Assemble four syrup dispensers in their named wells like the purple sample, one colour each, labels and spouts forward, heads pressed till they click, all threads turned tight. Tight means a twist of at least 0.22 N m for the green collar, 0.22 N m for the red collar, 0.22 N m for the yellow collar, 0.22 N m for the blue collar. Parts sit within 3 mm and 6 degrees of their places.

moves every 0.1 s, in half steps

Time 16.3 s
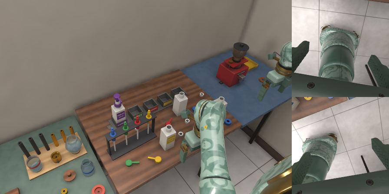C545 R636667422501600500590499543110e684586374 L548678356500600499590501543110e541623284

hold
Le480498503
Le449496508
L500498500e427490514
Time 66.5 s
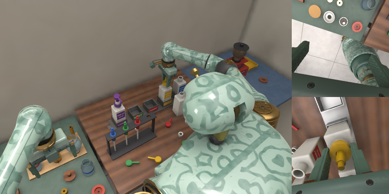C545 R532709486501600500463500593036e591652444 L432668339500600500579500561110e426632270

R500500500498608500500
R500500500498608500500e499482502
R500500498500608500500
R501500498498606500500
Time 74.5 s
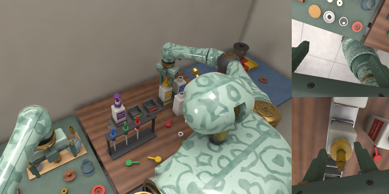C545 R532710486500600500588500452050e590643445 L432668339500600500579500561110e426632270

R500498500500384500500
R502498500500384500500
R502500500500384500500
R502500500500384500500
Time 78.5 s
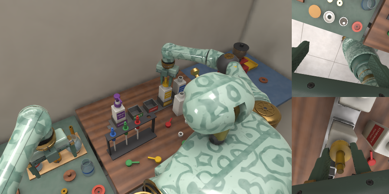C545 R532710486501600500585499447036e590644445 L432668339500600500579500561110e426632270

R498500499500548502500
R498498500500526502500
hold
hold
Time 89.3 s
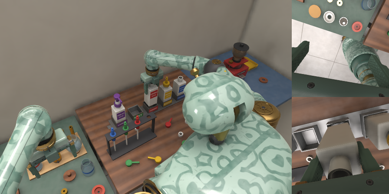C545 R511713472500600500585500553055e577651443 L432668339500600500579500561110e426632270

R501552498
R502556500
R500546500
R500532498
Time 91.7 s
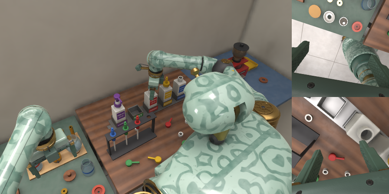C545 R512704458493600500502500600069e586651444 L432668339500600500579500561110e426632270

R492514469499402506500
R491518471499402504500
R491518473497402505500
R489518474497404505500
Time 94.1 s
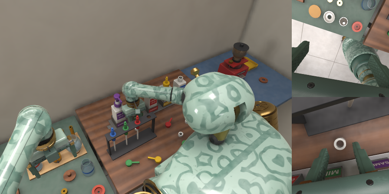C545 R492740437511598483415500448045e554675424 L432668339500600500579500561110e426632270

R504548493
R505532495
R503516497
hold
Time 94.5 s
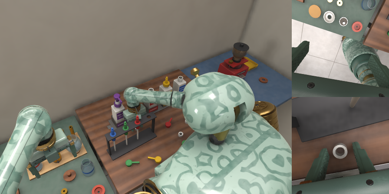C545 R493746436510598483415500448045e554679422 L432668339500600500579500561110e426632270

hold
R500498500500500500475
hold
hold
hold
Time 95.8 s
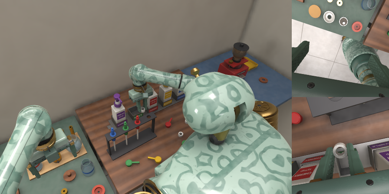C545 R501717447510598483415499448024e564668433 L432668339500600500579500561110e426632270

R561410572
R564418577
R565424581
R568432584
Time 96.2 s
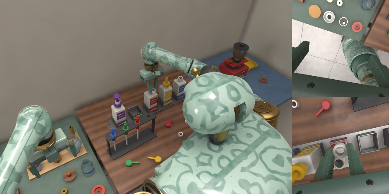C545 R515700464510598483415499448024e573657440 L432668339500600500579500561110e426632269

R571438588
R573450589
R568462584502500500500
R550486562
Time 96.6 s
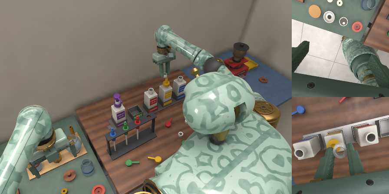C545 R530690483510598482415499448024e576648442 L432668339500600500579500561110e426632269

R529506536
R514512515
hold
hold
hold
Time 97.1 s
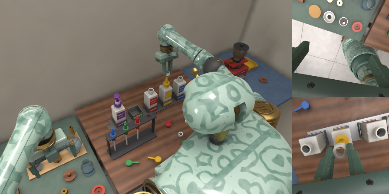C545 R533692486510598483415500448024e575648442 L432668339500600500579500561110e426632270

hold
R500510498
R499524496
R501534496
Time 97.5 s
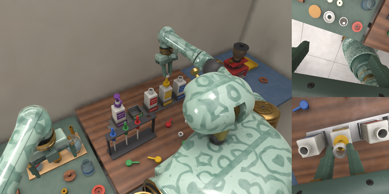C545 R532695485510598483415500448024e576650442 L432668339500600500579500561110e426632270

R501538498
R500540500
R500538500
R500532500
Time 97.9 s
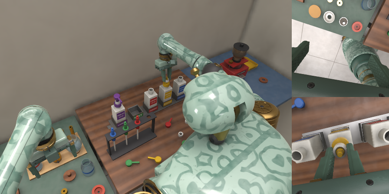C545 R532704485510598483415500448024e576654441 L432668339500600500579500561110e426632270

R500524500
R500512500
hold
hold
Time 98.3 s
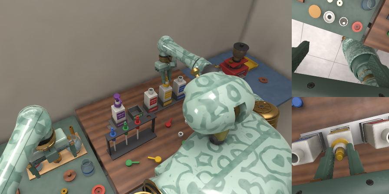C545 R532706486510598483415500448024e575656441 L432668339500600500579500561110e426632270

hold
hold
R501500498500500500540
R501500498500500500540
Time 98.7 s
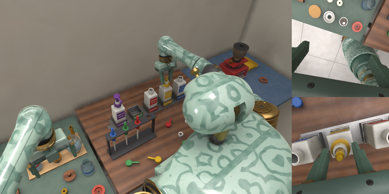C545 R532706485510598483415500448057e575656441 L432668339500600500579500561110e426632270

R502498500500500500534
hold
hold
hold
R500490498
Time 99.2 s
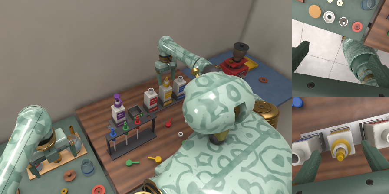C545 R533706485510598483415500448076e575656441 L432668339500600500579500561110e426632270

R501472498500502500500
R515448494502514501500
R538424487504530501500
R570428475505546503500
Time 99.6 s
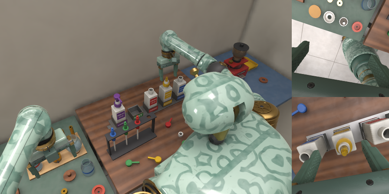C545 R536696484508598484410500457076e584653443 L432668339500600500579500561110e426632270

R596454462505560503500
R612480454506570501500
R616500453506576501500
R616512453506578499500
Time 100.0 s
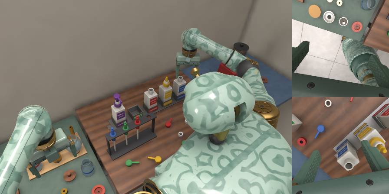C545 R558690476499599489400500506076e617650442 L432668339500600500579500561110e426632270

R615520456508580498500
R615528458507580496500
R615534458505576495500
R613538458505568495500
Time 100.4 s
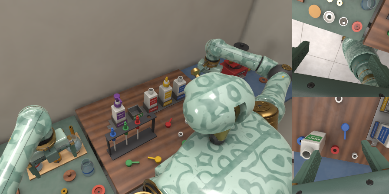C545 R583696467497600497420500560076e644645428 L432668339500600500579500561110e426632269

R609540459505560495500
R590536466503546495500
R560530475501528498500
R532518486500514498500
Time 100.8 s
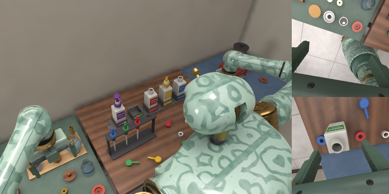C545 R602704459499600501445499584076e657637414 L432668339500600500579500561110e426632269

R513506495
hold
R502500500
hold
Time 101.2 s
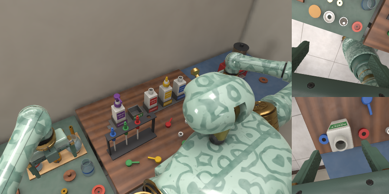C545 R604705459500600500447500585076e658636413 L432668339500600500579500561110e426632270

R500508500
R500522502
R500542502
R500560500500502500500
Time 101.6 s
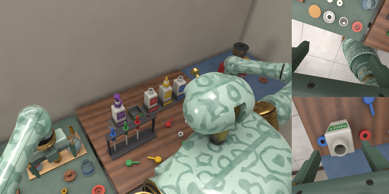C545 R604712459500600500447500585076e657637414 L432668339500600500579500561110e426632270

R500568500
R500566500
R500554500
R502538500
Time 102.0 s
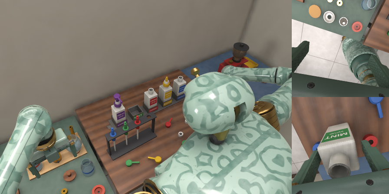C545 R604725459500600500448500585076e655641417 L432668339500600500579500561110e426632270

R502522500
hold
hold
hold
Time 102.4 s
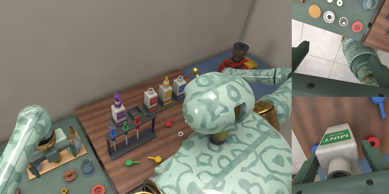C545 R604727459500600500448500585076e655642418 L432668339500600500579500561110e426632270

R500498500500500500476
hold
hold
hold
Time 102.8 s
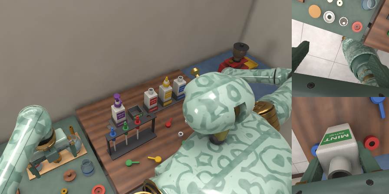C545 R604727459500600500448500585055e655642418 L432668339500600500579500561110e426632270

R498488499
R494470499500498502500
R475448500500490502500
R446426499500480500500
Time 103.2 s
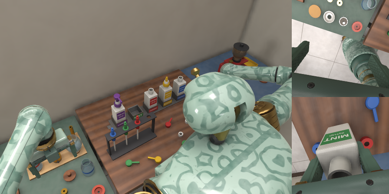C545 R600719459500600500444500583055e655640417 L432668339500600500579500561110e426632270

R419418499500474498500
R403420501500468500500
R393428501500464500500e436526559
R389434500500460500500
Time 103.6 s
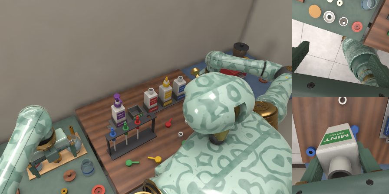C545 R578702460500600500425500566055e646645426 L432668339500600500579500561110e426632270

R387438501500458500500
R385444499500456500500
R381450500500454500500
R380454498500452502500
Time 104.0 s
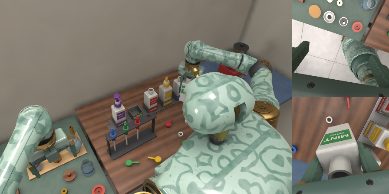C545 R553690460501600500407501537055e624648439 L432668339500600500579500561110e426632270

R378458499500452502500
R377464501500452502500
R377472501500452502500
R374480500502454501500
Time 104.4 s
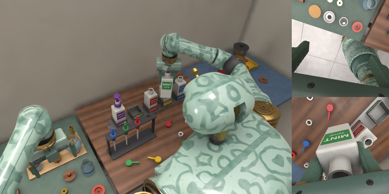C545 R526683460500600499400500501055e598646445 L432668339500600500579500561110e426632270

R374490500502454501500
R374504500502456501500
R381530500500460502500
R391558502500462502500
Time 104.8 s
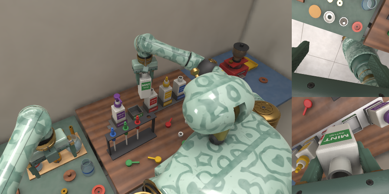C545 R499686459501600499405501469055e569648440 L432668339500600500579500561110e426632270

R418586501503466503500
R453608501503470503500
R482602502502476501500
R497576503500484502500
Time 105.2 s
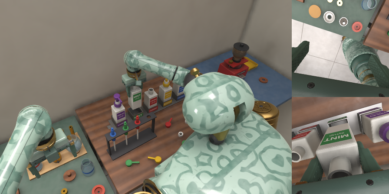C545 R489707459501600500414500450055e556659432 L432668339500600500579500561110e426632270

R501546504500492502500
R502520501
hold
hold
